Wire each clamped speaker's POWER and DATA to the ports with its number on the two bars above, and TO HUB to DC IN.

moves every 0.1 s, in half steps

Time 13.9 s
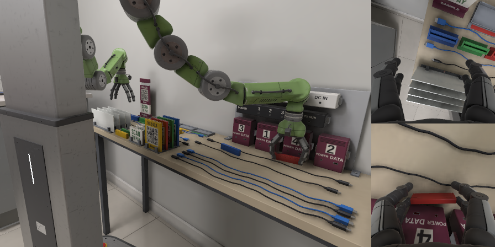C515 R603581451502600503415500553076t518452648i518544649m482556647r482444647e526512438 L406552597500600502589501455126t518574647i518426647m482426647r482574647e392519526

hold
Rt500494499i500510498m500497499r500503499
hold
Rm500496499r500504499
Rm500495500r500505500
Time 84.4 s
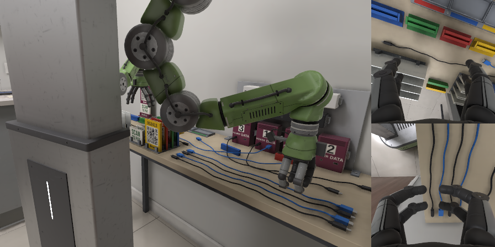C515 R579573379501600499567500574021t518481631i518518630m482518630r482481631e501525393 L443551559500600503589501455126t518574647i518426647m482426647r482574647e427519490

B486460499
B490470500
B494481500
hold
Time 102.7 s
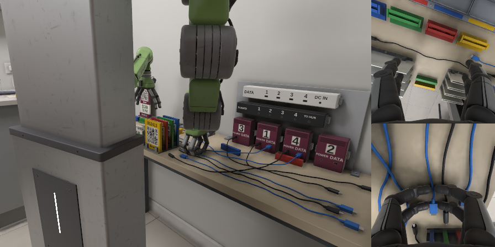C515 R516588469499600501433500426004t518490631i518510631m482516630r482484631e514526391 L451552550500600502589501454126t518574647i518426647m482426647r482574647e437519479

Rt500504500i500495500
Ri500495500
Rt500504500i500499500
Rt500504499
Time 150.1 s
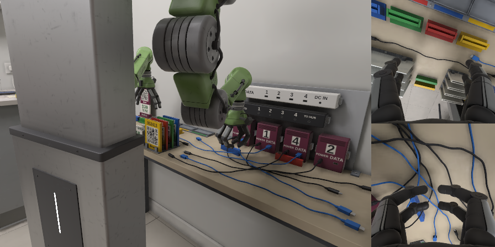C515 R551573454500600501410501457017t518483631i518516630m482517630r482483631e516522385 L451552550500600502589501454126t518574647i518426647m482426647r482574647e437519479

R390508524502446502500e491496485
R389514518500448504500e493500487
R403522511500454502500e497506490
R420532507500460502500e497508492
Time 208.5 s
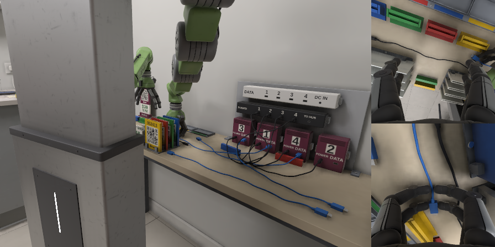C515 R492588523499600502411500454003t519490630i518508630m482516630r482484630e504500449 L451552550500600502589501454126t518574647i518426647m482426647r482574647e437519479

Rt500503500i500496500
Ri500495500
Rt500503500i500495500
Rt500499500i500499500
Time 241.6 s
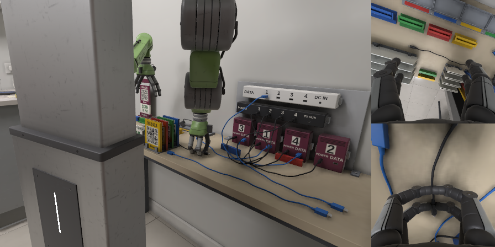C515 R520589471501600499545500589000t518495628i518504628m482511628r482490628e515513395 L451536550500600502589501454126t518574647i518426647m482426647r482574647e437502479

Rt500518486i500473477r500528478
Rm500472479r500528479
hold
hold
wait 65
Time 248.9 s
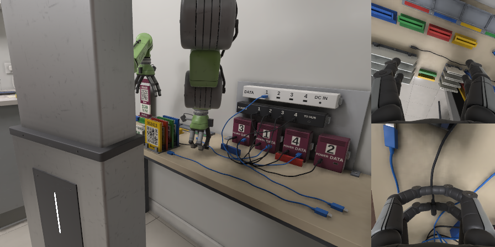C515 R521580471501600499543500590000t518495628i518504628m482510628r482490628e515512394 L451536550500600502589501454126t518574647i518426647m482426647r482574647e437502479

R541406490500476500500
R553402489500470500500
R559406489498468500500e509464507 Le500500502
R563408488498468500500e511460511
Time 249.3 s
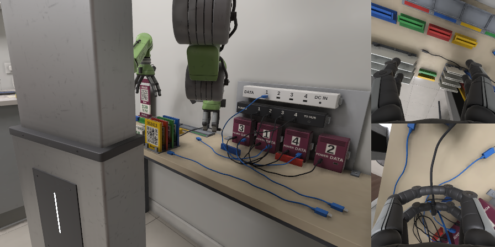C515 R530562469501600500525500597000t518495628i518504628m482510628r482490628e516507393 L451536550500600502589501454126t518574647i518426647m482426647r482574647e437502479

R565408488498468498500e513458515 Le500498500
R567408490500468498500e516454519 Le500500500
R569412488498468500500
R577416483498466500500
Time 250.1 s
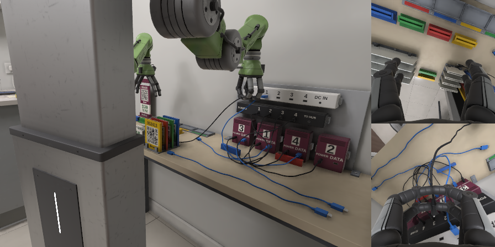C515 R563529462501600501475500597000t518495628i518504628m482510628r482490628e524488397 L451536550500600502589501454126t518574647i518426647m482426647r482574647e437502479

R591490438500462500500e524498494
R586510430500464500500
R582526429500464498500
R578538429498464498500
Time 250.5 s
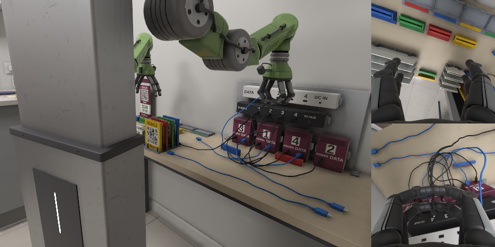C515 R584531446500600501447499585000t518495628i518504628m482510628r482490628e528488395 L451536550500600502589501454126t518574647i518426647m482426647r482574647e437502479

R576544431500466498500
R580550445502466500500
R581556463504468502500
R574552498508478505500
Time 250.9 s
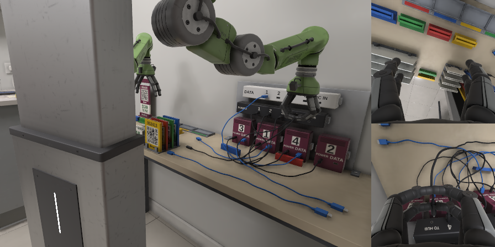C515 R599541436498600503430497572000t518495628i518504628m482510628r482490628e535491394 L451536550500600502589501454126t518574647i518426647m482426647r482574647e437502479

R561544527511492507500
R543530536508498505500
R527520530506500501500
R512508517
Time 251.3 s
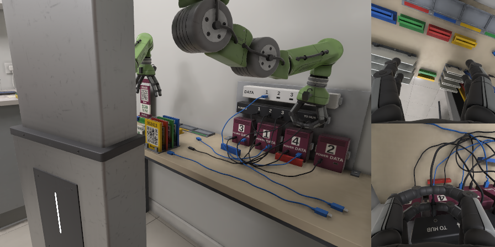C515 R610549443493599508428489568000t518495628i518504628m482510628r482490628e546491399 L451536550500600502589501454126t518574647i518426647m482426647r482574647e437502479

hold
hold
R498498498
hold
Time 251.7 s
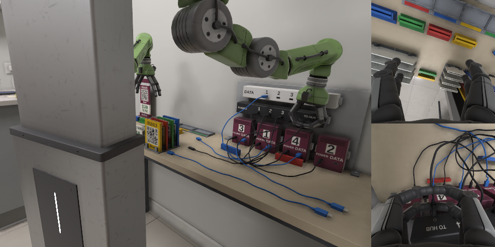C515 R610549443494599509428490569000t518495628i518504628m482510628r482490628e547492400 L451536550500600502589501454126t518574647i518426647m482426647r482574647e437502479

hold
R498500500
R496500500
hold
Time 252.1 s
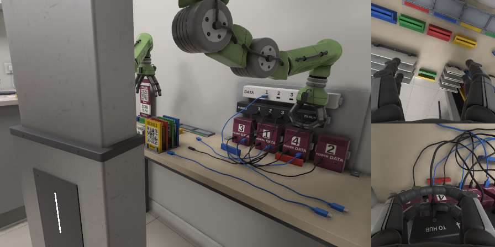C515 R610549443494599509428490569000t518495628i518504628m482510628r482490628e546492400 L451536550500600502589501454126t518574647i518426647m482426647r482574647e437502479

hold
hold
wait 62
R500498498
R504494502
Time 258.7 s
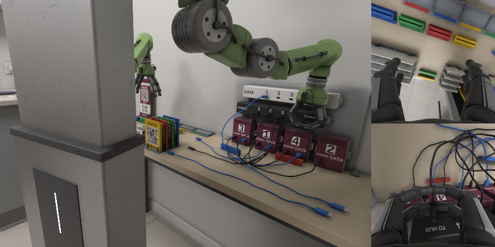C515 R610549443494599509428490569000t518495628i518504628m482510628r482490628e546492400 L451536550500600502589501454126t518574647i518426647m482426647r482574647e437502479

R507492507
R507494507
R505502506
R504504504
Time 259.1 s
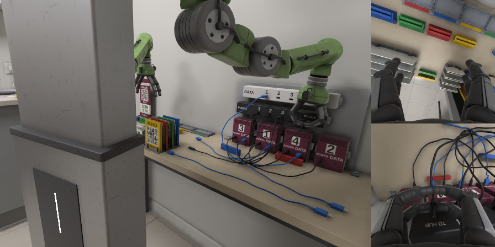C515 R611549445494599509428490569000t518495628i518504628m482510628r482490628e548491401 L451536550500600502589501454126t518574647i518426647m482426647r482574647e437502479

R504502504
R504498504
R504496504
R507496507502500498500
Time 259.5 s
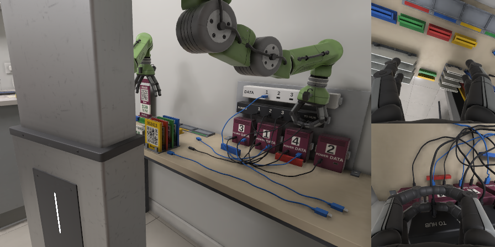C515 R612549446494599509428490569000t518495628i518504628m482511628r482490628e549491402 L451535550500600503589501454126t518574647i518426647m482426647r482574647e437502479

R509496509
R511496509502500498500
R513494511
R515494513
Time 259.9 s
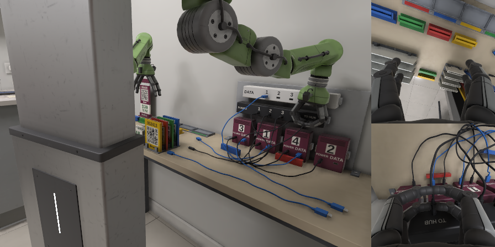C515 R613549447495599510428490569000t518495628i518504628m482511629r482490629e550491402 L451535550500600502589501454126t518574647i518426647m482426647r482574647e437502479

R513494511m500472478r500528478
R513494511
hold
hold
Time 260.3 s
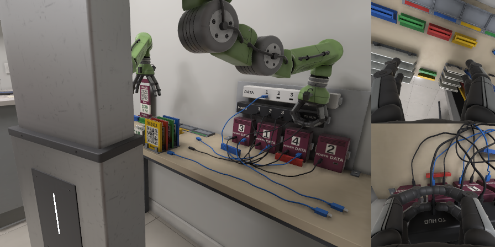C515 R613549447495599510428489569000t518495628i518504628m482511629r482490628e551491403 L451535550500600503589501454126t518574647i518426647m482426647r482574647e437502479

R508494505m500472479r500528479
R504494502t500512491i500481485m500478486r500521486
R502494500t500499498i500498496m500493496r500507496
R502494498t500490502i500511502m500505501r500495501
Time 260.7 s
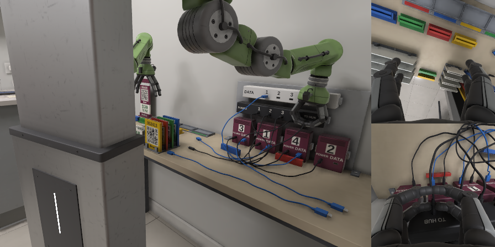C515 R613549447495599510428490569000t518494628i518504628m482511629r482489629e550491402 L451535550500600502589501454126t518574647i518426647m482426647r482574647e437502479

Rt500489503i500513503m500506502r500494502
R500492498t501490503i500513503m500506502r500494502
R489474487496500498500t500496501i500507501m500504501r500496501
R472454474492498495500i500502500m500501500r500499500
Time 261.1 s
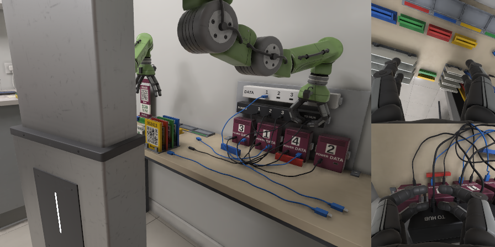C515 R613547447495599510428490569019t518483631i518517631m482516631r482484631e549490402 L451536551500600502589501454126t518574647i518426647m482426647r482574647e437502479

R441448473489486491500t500501500i500499500
R414450481487474491500e432484480
R400456505492466495500e434478484 Le500496500
R400460527496462498500e447488491
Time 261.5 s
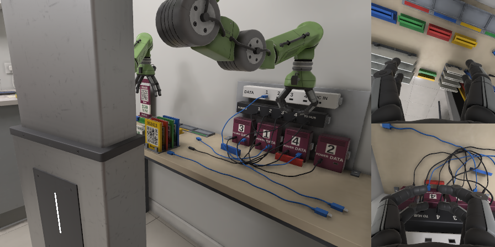C515 R597536444502600502417500556018t518483631i518517631m482517631r482483631e535487397 L451535550500600502589501454126t518574647i518426647m482426647r482574647e437502479

R401466541498460502500e460500498
R404470549498460502500e468502503
R404476553498460502500e472500504
R402482553500460502500e476502506
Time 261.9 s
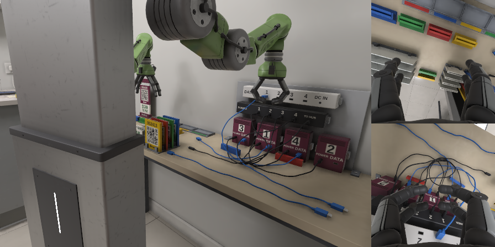C515 R579530452502600501406501534018t519483631i518517631m482517631r482483631e527487396 L451536550500600502589501454126t518574647i518426647m482426647r482574647e437502479

R400494549500458504500e476506506
R400508545500458502500e478510504
R399524539500460502500e476514498
R400536531500460502500e477516494
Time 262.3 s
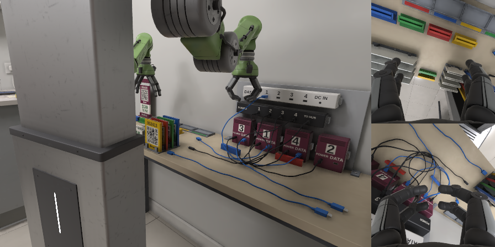C515 R555531464501600501400501500018t519483631i518517631m482517631r482483631e522489396 L451536550500600502589501454126t518574647i518426647m482426647r482574647e437502479

R405548520502462502500e477522486
R407560510502464502500
R410564500500464502500
R411568494500464502500
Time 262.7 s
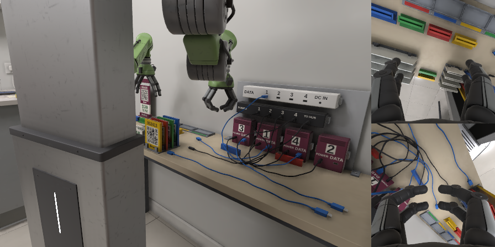C515 R535543467501600501404501472018t519483631i518517631m482517631r482483631e517495392 L451536550500600502589501454126t518574647i518426647m482426647r482574647e437503479

R413570492502464502500
R415568489502466502500
R415570489500466502500
R415572489500466502500
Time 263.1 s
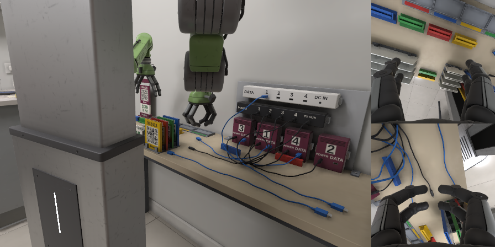C515 R516558465500600500414500448018t519483631i518517631m482517631r482483631e514501388 L451536550500600502589501454126t518574647i518426647m482426647r482574647e437503479

R417574489502466502500
R421574491502466502500
R433570494502470502500
R447566495502476502500
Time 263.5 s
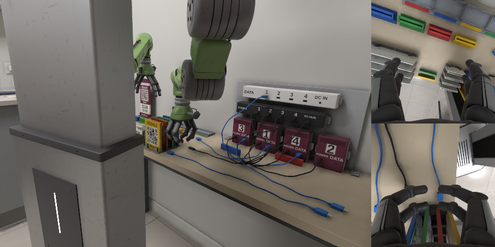C515 R500574464500600501430500429018t519483631i518517631m482517631r482483631e513506387 L451536550500600502589501454126t518574647i518426647m482426647r482574647e437503479

R467554495500486502500
R484540497500494502500
R496522498502498502500
R500508498
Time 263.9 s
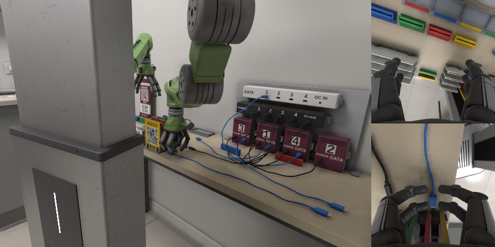C515 R495583463499600501435500424018t519483631i518517631m482517631r482483631e513508388 L451536550500600502589501454126t518574647i518426647m482426647r482574647e437503479

R502502498
hold
hold
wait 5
R500506498t500496500i500504500m500504500r500496500
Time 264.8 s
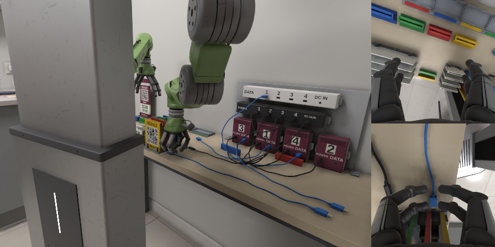C515 R495583463499600501435500424018t519483631i518517631m482517631r482483631e513509388 L451536550500600502589501454126t518574647i518426647m482426647r482574647e437503479

R500514498500498502500
R500516498
R502516498
R502514498
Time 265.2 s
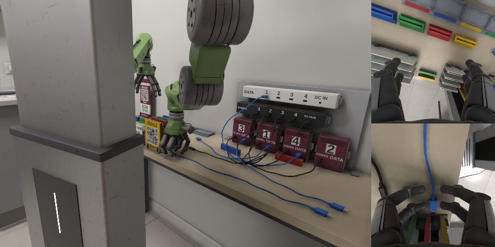C515 R495587463498600501435499424026t519479631i518521631m482521631r482479631e513509388 L451536550500600502589501454126t518574647i518426647m482426647r482574647e437503479

R500510500
R500506498
hold
Rt500499500
hold
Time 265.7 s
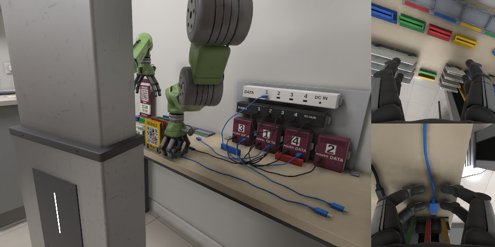C515 R495588463498600501435500424026t519479630i518521630m482521631r482479631e513510389 L451536550500600502589501454126t518574647i518426647m482426647r482574647e437503479

Rt500499500
Ri500501500
Rt500503500i500497500m500497500r500503500
Rt500505500i500495500m500495500r500505500
Rm500495500r500505500
Rt500503500i500495500m500495500r500505500
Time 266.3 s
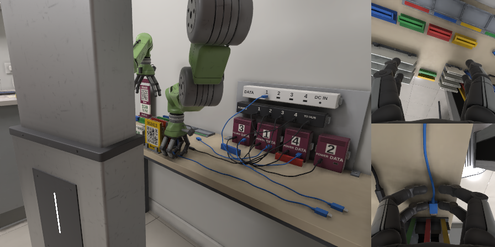C515 R495588463498600501435500424017t519483630i518516630m482516631r482484631e513510389 L451536550500600502589501454126t518574647i518426647m482426647r482574647e437503479

Rt500503500i500495500m500495500r500505500
Ri500495500m500498500r500502500
Rt500503500i500495500m500500499r500500499
Rt500503500i500495500m500500499r500500499
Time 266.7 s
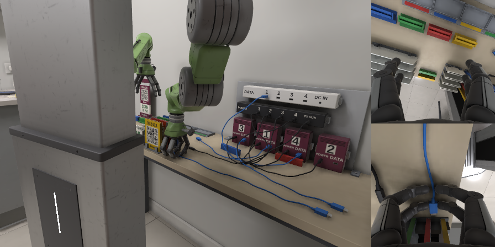C515 R495588463498600501435500424008t519487630i518511630m482515631r482484631e513510389 L451536550500600502589501454126t518574647i518426647m482426647r482574647e437503479

Rt500504500i500495500
Ri500495500
Rt500503500i500495500
Rt500503500i500495500
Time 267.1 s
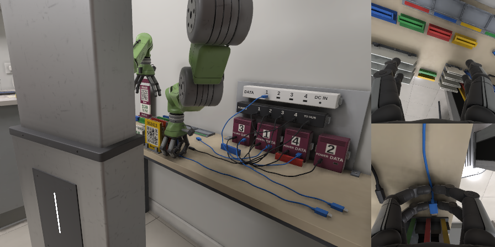C515 R495588463498600501435500424001t519490631i518506631m482516631r482484631e513510389 L451536550500600502589501454126t518574647i518426647m482426647r482574647e437503479

Rt500504500i500495500
Rt500504500i500499500
Rt500504497i500493495m500493497r500507497
Rt500512491i500480486m500480489r500520489
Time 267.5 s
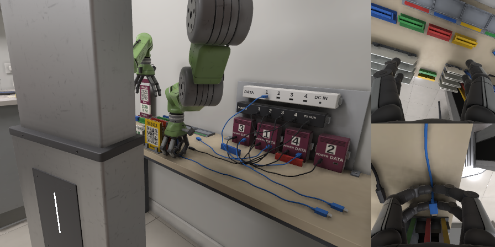C515 R495588463498600501435500424000t519491631i518506631m482514630r482485630e513510389 L451536550500600502589501454126t518574647i518426647m482426647r482574647e437503479

Rt500519485i500471475m500472479r500529479
Rt500520484i500470472m500470476r500531476
Ri500470473
hold
